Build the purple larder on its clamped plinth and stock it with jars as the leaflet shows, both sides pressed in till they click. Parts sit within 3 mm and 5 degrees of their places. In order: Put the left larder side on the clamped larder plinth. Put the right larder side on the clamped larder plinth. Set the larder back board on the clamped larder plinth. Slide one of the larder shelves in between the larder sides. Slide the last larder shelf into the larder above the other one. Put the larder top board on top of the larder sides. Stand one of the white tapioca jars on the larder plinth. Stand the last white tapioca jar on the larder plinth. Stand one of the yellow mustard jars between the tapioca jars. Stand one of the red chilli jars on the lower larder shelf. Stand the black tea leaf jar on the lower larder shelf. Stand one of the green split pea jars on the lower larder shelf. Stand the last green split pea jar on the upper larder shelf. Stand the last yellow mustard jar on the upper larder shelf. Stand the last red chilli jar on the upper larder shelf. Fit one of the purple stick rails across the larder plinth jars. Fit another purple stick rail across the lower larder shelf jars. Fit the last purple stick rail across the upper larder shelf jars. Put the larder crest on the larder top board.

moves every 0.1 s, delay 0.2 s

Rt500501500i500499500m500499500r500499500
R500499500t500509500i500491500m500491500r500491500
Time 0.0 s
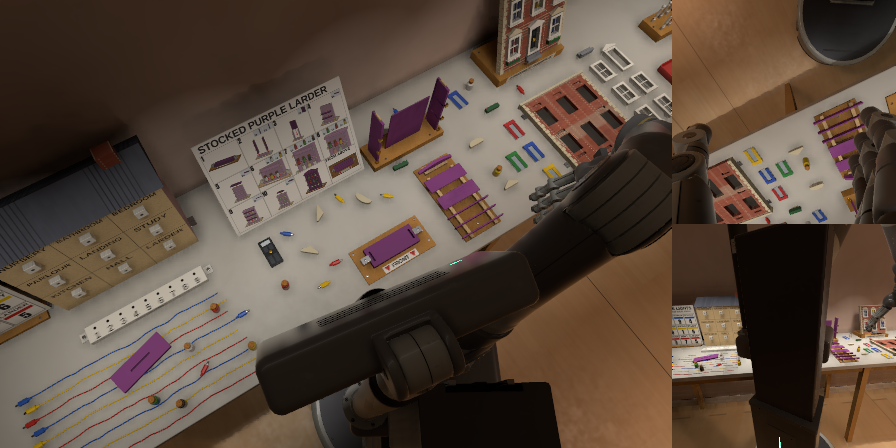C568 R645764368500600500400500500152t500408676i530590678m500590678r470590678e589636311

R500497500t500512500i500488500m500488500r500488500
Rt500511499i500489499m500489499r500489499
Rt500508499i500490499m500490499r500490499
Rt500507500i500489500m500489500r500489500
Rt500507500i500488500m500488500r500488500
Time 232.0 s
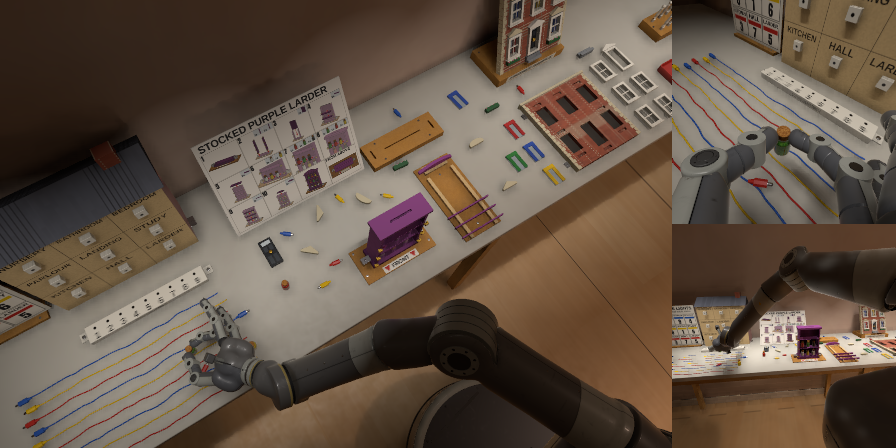C568 R424795297418546533535495593011t500481676i530607669m500515678r470607670e556699285

hold
hold
hold
hold
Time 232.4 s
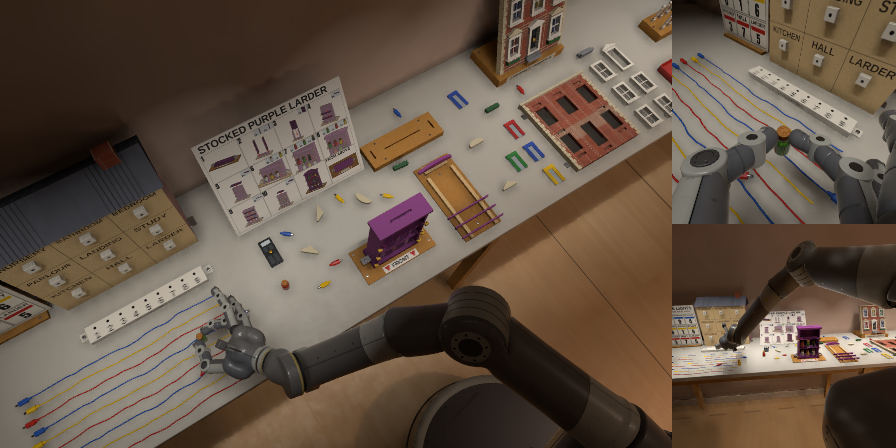C568 R427795300418546534536495593011t500481676i530606671m500515678r470606671e558698287

hold
B495500500
B483500500
B469500500
B460500500
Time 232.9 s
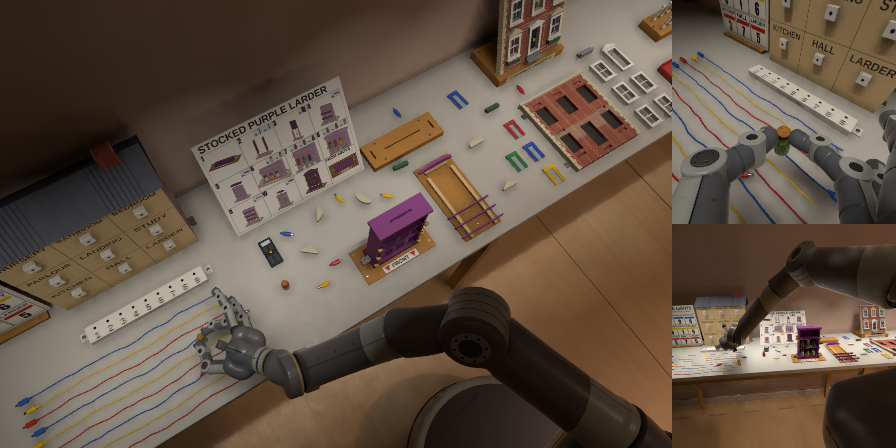C568 R427795300418547534536496593011t500481676i530606671m500515678r470606671e558698286

B460500500
R500500500500501500500 B469500500
B485500500
R499502502
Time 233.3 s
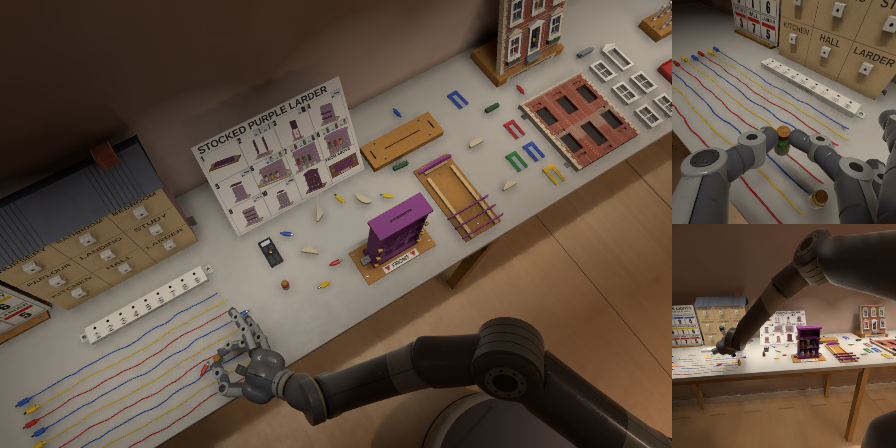C568 R439794286418546534536495593011t500481676i530606671m500515678r470606671e568698274

hold
hold
hold
hold
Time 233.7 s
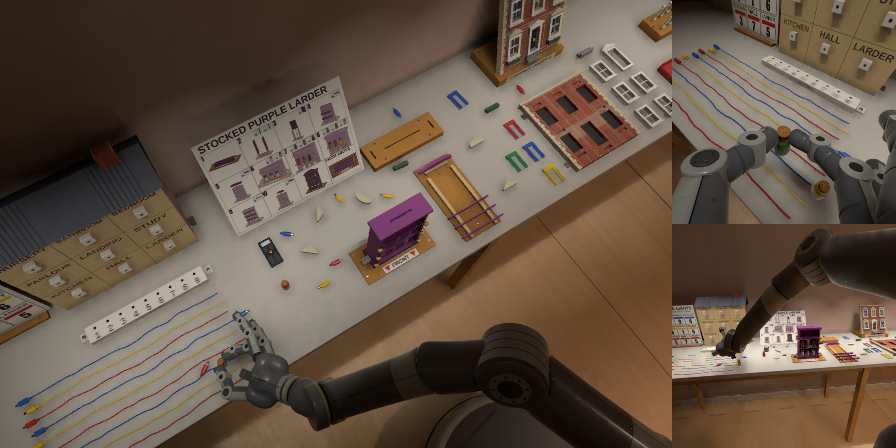C568 R440795285419546535537495593011t500481676i530606671m500515678r470606671e571698271

hold
hold
hold
R509497504500501500500
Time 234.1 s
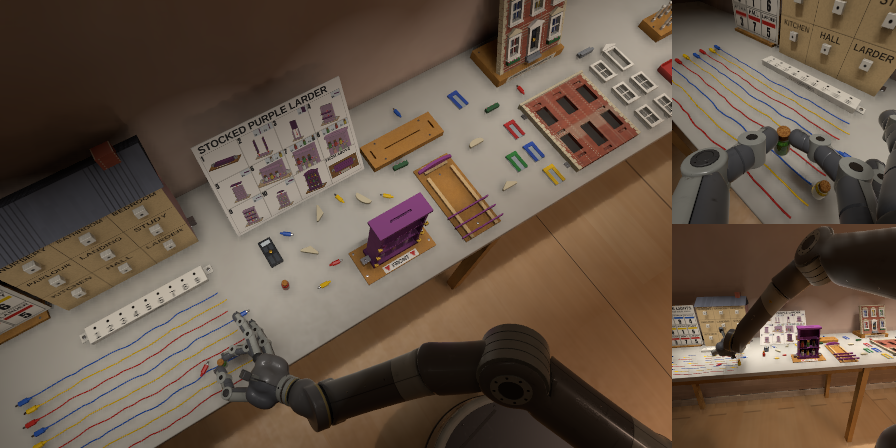C568 R440795285419546535537495593011t500481676i530606671m500515678r470606671e571698271

R519493509500503500500
R532488515500506500500
R542485518500508500500
R549484521500509500500
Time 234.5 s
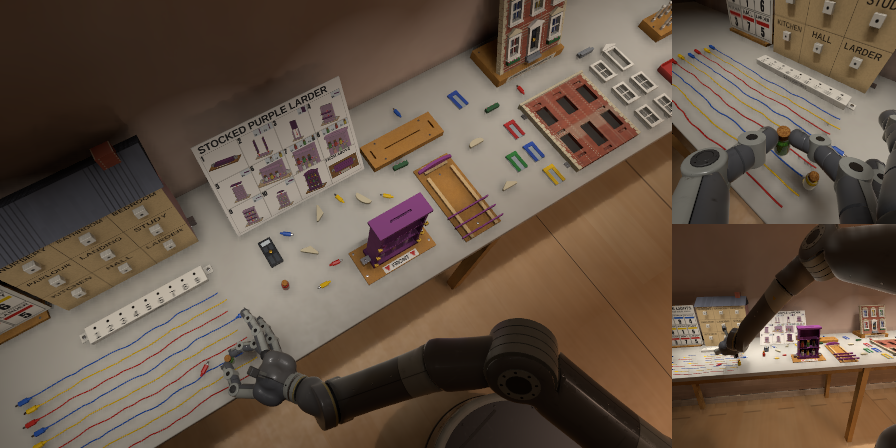C568 R448792289420546539541495591011t500481676i530606671m500515678r470606671e575693274

R551483523500510500500
R552482524500510499500
R553482524500510499500
R553483524500511500500
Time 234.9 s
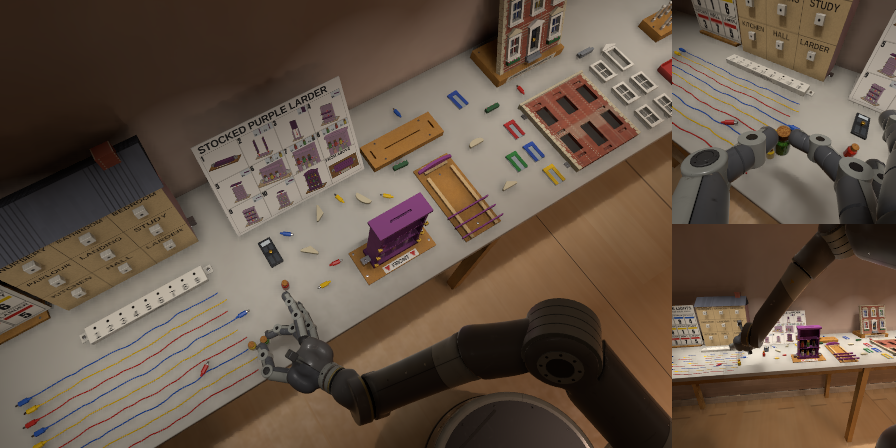C568 R471784299427547549554495584011t500481676i530606671m500515678r470606671e587679278

R553483525500511500500
R552483525500511500500e529474500
R553482524500510500500
R553482524500510500500
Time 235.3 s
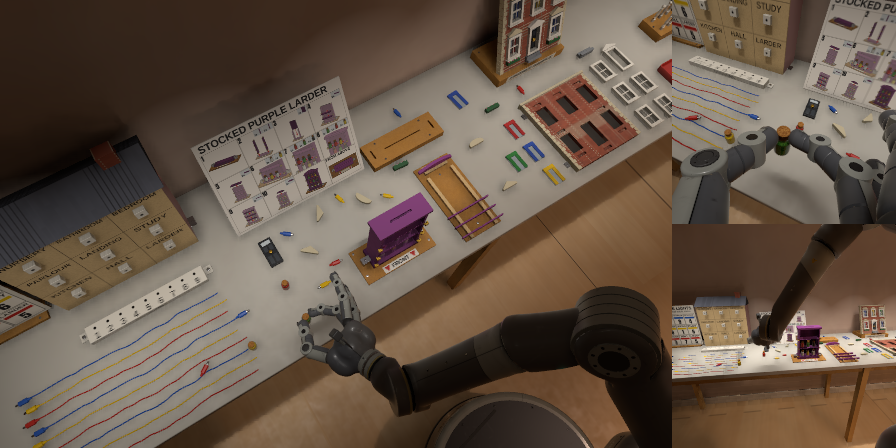C568 R495777309435547560566496575011t500481676i530606671m500515678r470606671e600666278

R553482525500511499500
R552484525500511499500
R551485525500511500500
R547490528501511500500e522486495
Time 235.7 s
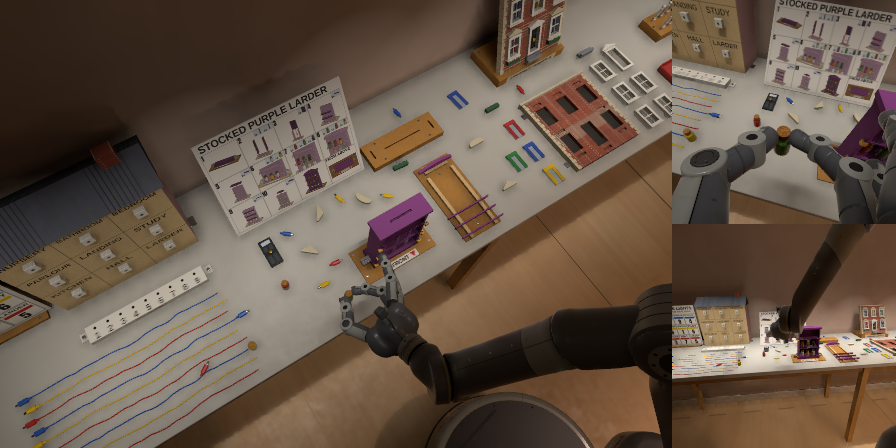C568 R516770318444547568575496566011t500481676i530606671m500515678r470606671e609657275

R542496531501510500500e518493501
R537505534500507500500e516500508
R532512536e516507516
R526519538500502500500e513515523
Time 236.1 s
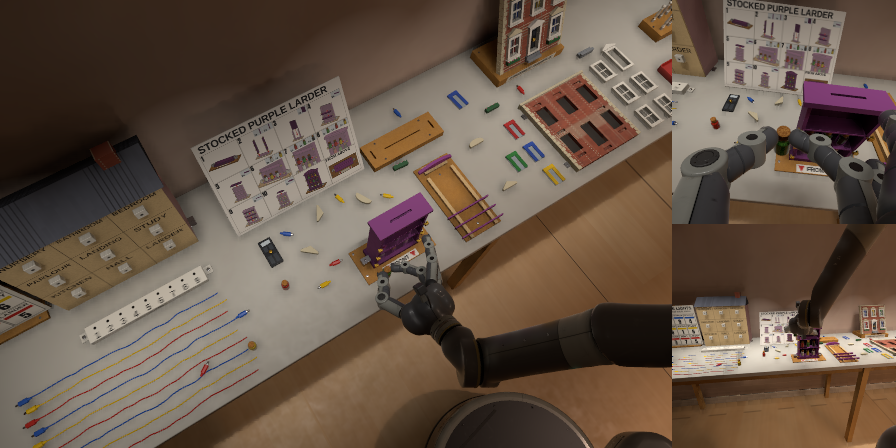C568 R536767331454546576584496554011t500481676i530606671m500515678r470606671e619651273

R519523536e510520525
R511520528e507518521
R507513518
R504506508
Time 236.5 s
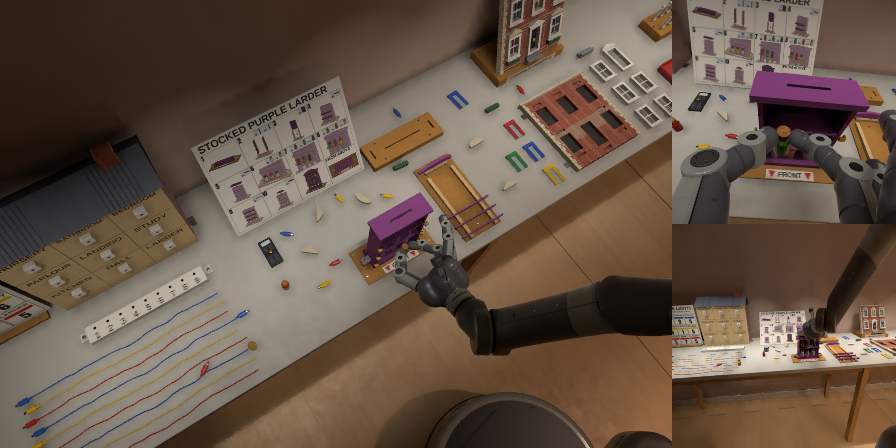C568 R547776348456547577585496552011t500481676i530606671m500515678r470606671e626658284

R501502502
hold
hold
hold
R497500506
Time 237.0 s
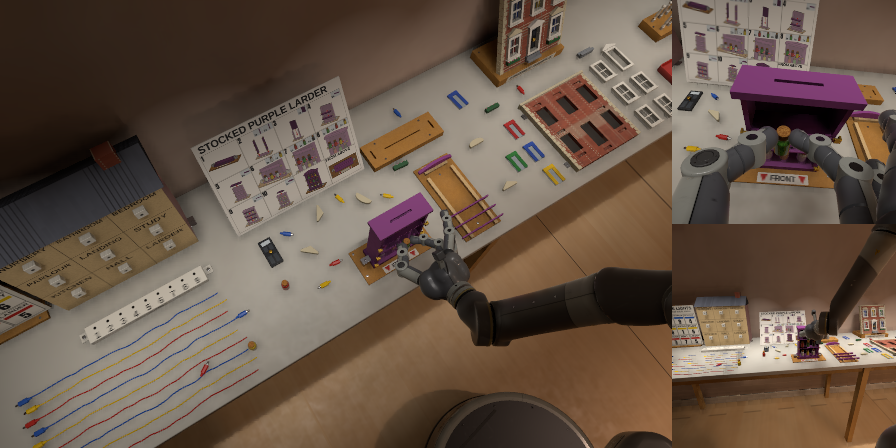C568 R548778350456547577585495552011t500481676i530606671m500515678r470606671e627660286

R493501511
R491502514499500499500
R491501515
R493501511
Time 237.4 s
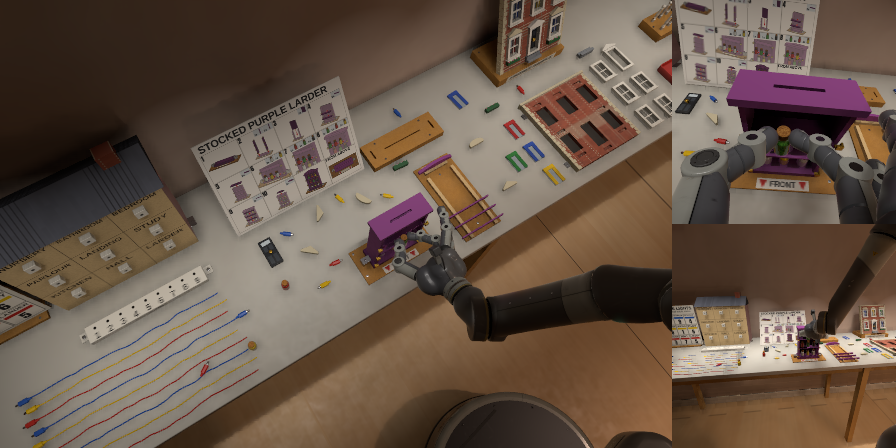C568 R546778353456547577585495552011t500481676i530606671m500515678r470606671e626661286

R496502507
hold
hold
hold
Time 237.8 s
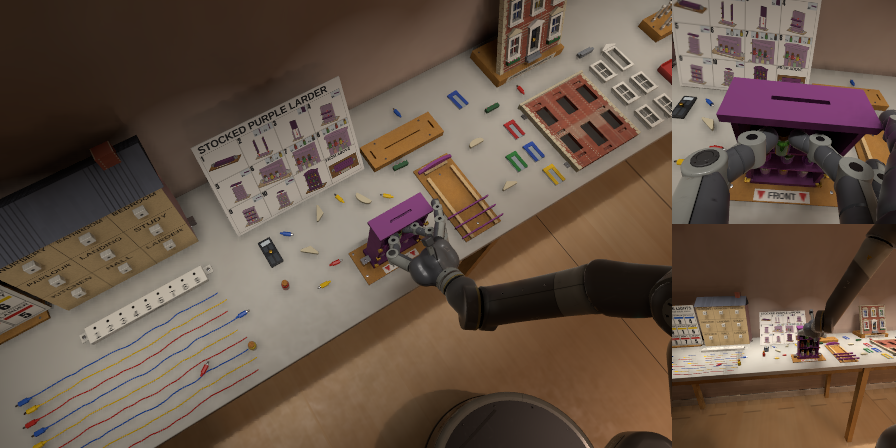C568 R544779358456547576585495552011t500481676i530606670m500515678r470606671e624663288

hold
R499501500
hold
hold
hold
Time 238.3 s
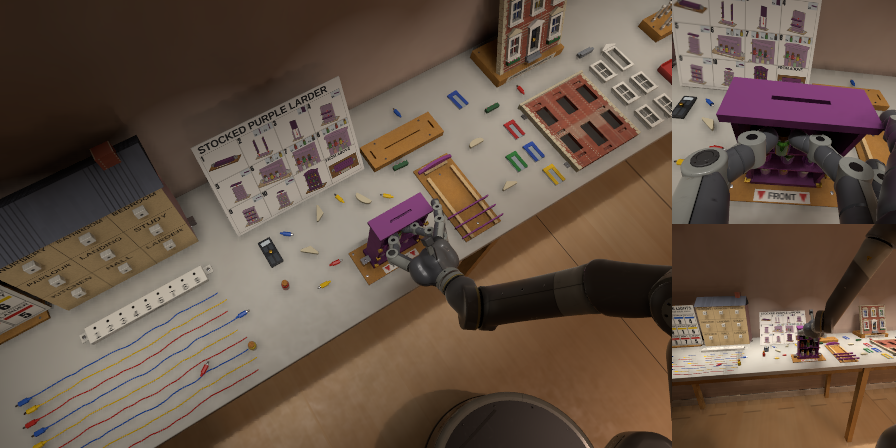C568 R544779358456547576585495552011t500481676i530606670m500515678r470606671e624663288

Rt500502500m500497499
R500501500t500501500i500499500m500499500
R500501499t500498500i500499500m500502500
Rt500497500i500500501m500503500
R501501498t500496500i500500501m500503500
R502501496i500499501
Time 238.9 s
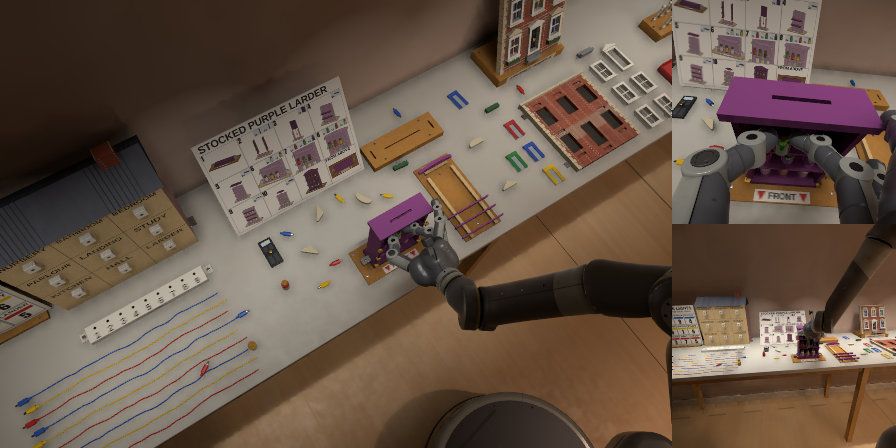C568 R544779357456547576585495552013t500481676i530606670m500517678r470606671e624663288

R505500492t500499500i500499500
R507499489i500498500
R507499489i500503498m500501500r500503498
R505500491i500511493r500511493
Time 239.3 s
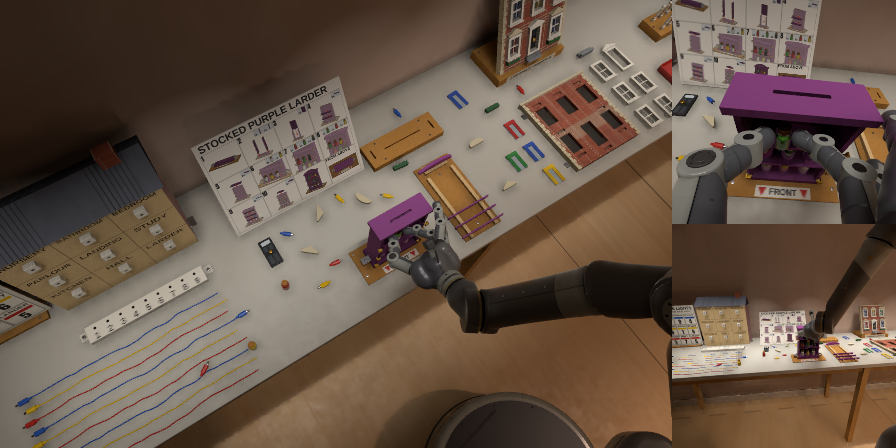C568 R545780355456548576585495552018t500477676i530606670m500519678r470606671e625663288

R503500496i500511493m500501500r500514490
Ri500512492r500513490
Ri500509493r500509493
R500500500i500507494r500506495
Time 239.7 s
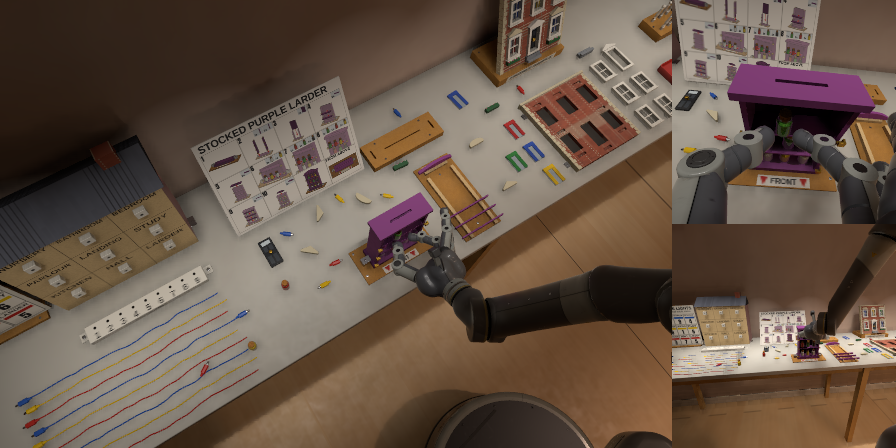C568 R547780352456547576585495552019t500478676i530616664m500520678r470617664e625661287

R501500500t500505500m500495500r500504497
R505503503502500500500t500506500i500503497m500494500
R511505506505500500500
R515507509507500500500t500502499m500497499r500501499
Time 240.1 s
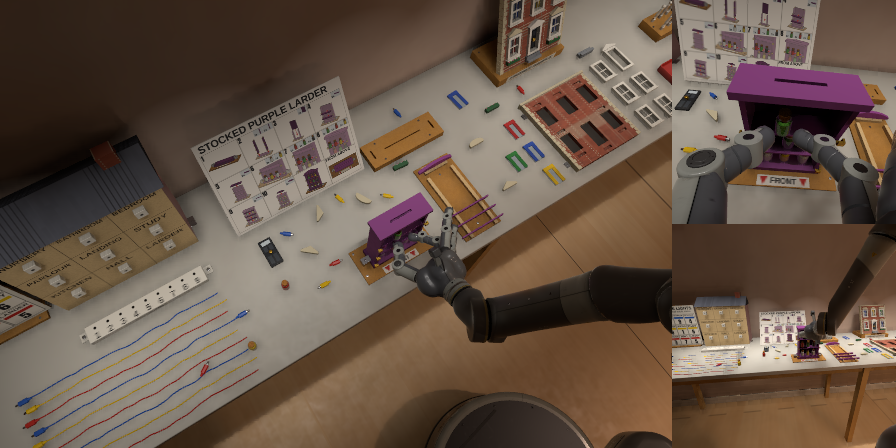C568 R547780352456547576585495552018t500478676i530620661m500519678r470623658e626661287

R516508511508500500500t500505498i500502499m500493497r500497502
R512507511507500500500t500502499i500504496m500497499r500499500
R507505512505501500500t500504499i500501499m500494498r500497503
R499503513i500495504m500497499r500493505
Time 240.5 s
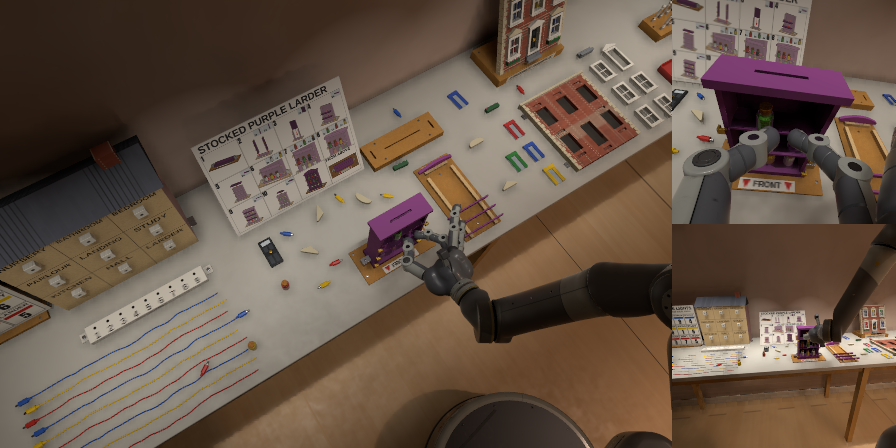C568 R553782355456540580585490551007t500483675i530620661m500513678r470624658e627666291

R493501513i500492506
R490500511500498500500t500499501i500503497m500504502r500503497
R489500506500496500500r500507494
R488499504500493500500r500509493
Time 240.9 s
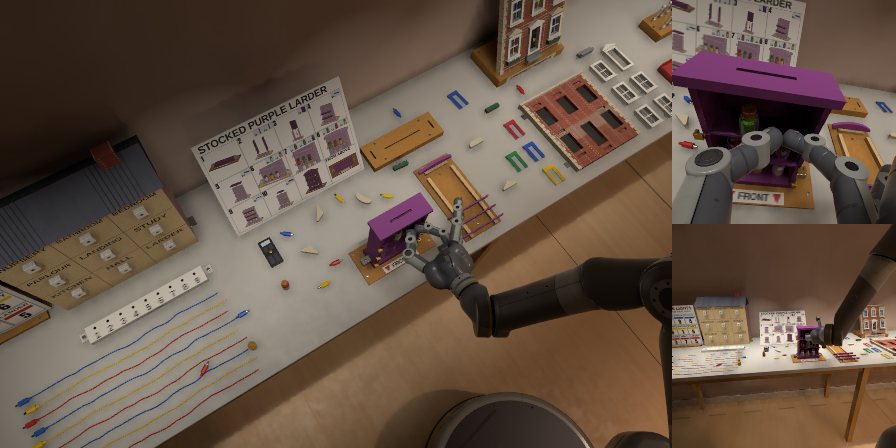C568 R553784361457537583586488550000t500487675i530618663m500509676r470615665e627670294

R487500504500491500500r500503497
R488500503500492500500r500505496
R490500502499494500500r500505496
R494499501r500508493
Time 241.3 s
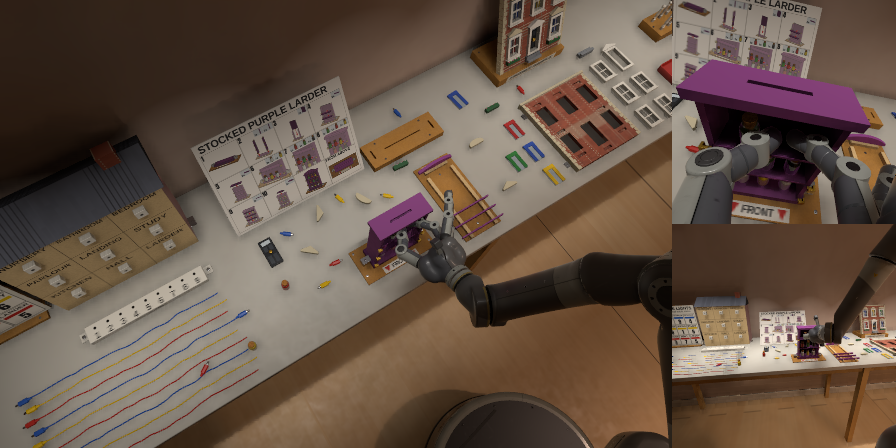C568 R548784364449536578580487558004t500485676i530624657m500513678r470620662e628672295

Rr500504496
R502500499500503500500r500502498
R505500499500506500500
R506499497501508500500
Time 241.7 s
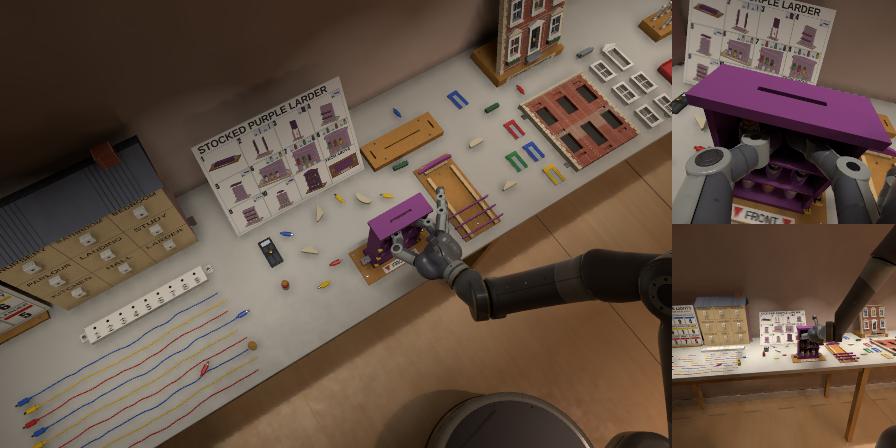C568 R545784364445537575577488562004t500485676i530624657m500513678r470625657e628672295

R508499494500508500500
R511500487500506500500
R513499481500504500500
R513499479500503500500
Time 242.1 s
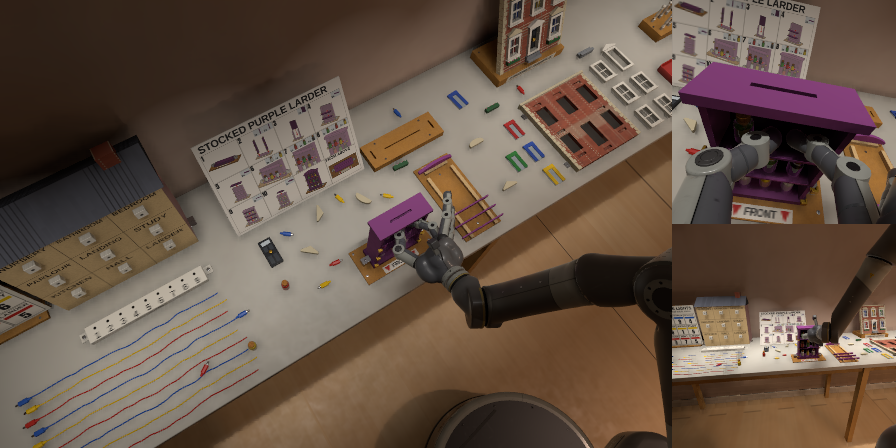C568 R548784363453537580583488554004t500485676i530624657m500513678r470625657e625671294

R512499480500503500500
R509499484
R506499489500502500500
R503500495
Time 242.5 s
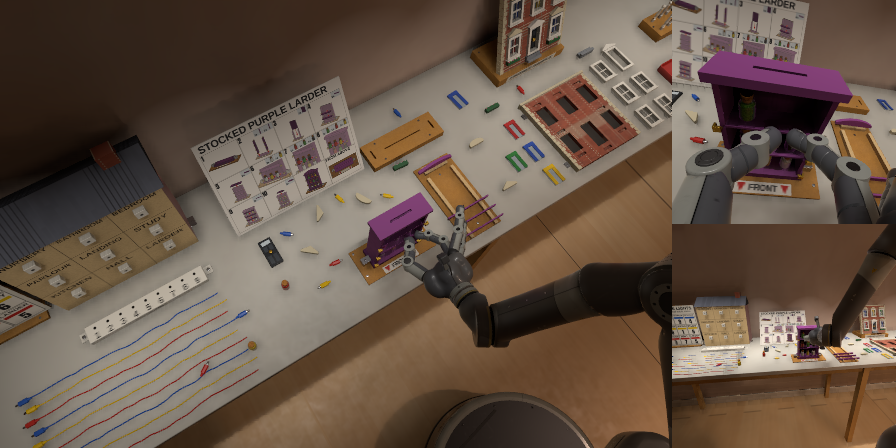C568 R553783354458537583586488550004t500485676i530624657m500513678r470625657e626668292

hold
hold
R493501495t500491500m500509500
R485501488499500500500t500488500m500512500
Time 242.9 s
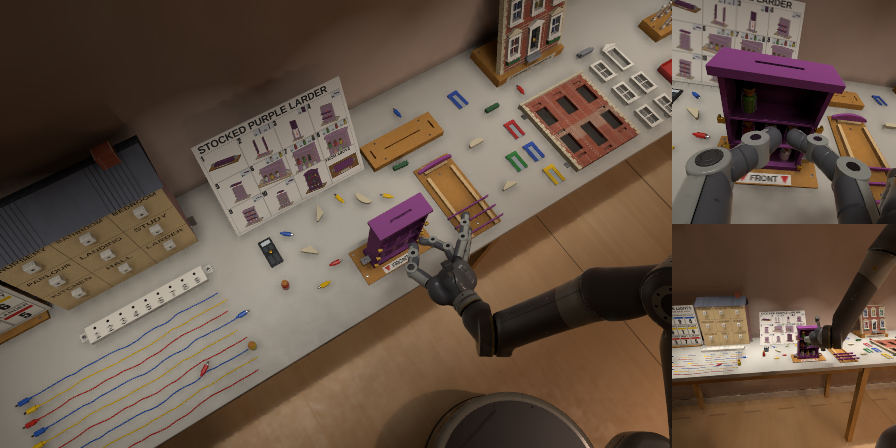C568 R555783351459537583587488548004t500485676i530624657m500513678r470625657e625668292

R474502479497501500500
R465503471496501500500e478503494
R459504466495501499500e473504492
R456503465495501499500e469504489
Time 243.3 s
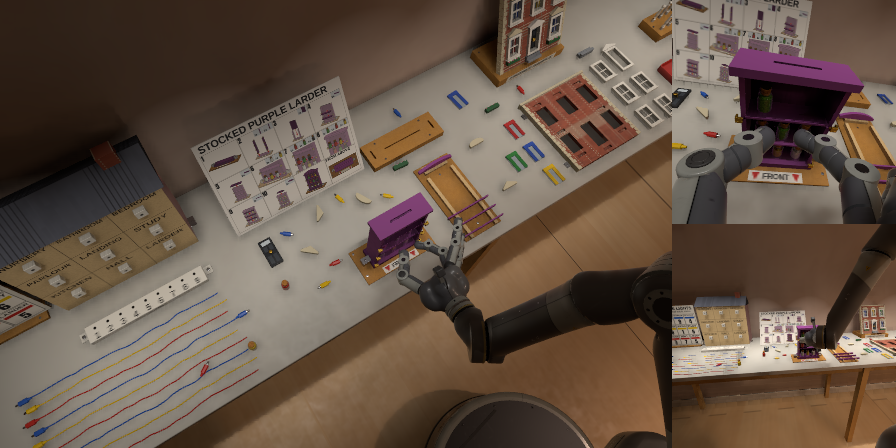C568 R548783346459539583587489548023t500476676i530624657m500522678r470625657e621668291

R454503464495501500500e468505488
R455505464495501500500e468508488
R455506464495501500500e468511488
R454507465496501500500e468514488
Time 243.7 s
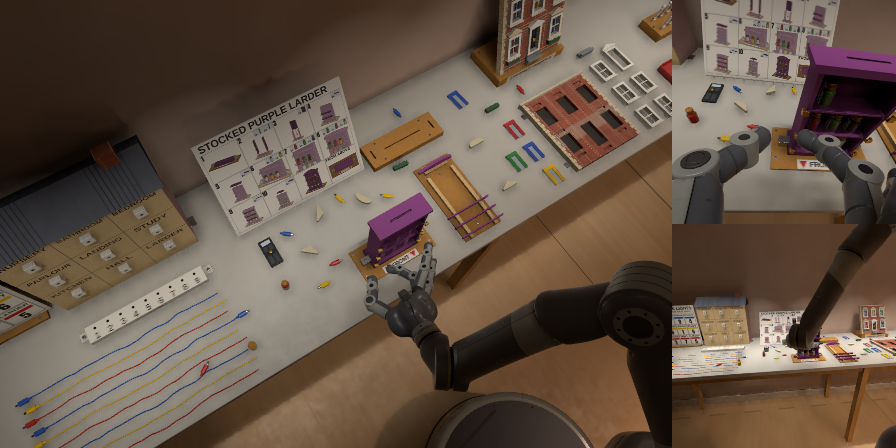C568 R529785331461545580588492547028t500474676i530624657m500525678r470625657e608670287

R454510466e466519488
R454511468e464522486
R454513469e464525485
R453514469e465528483
